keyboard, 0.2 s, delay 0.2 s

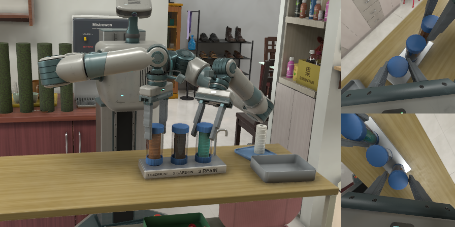R -33 461 1370, 0 100 0, -54 0 -84, 72. L 130 474 1405, -28 82 -50, -87 0 50, 58. Camera 607, 1 28 96, 100 -4 0

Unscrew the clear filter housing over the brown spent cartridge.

R> f1 e23 L> x4
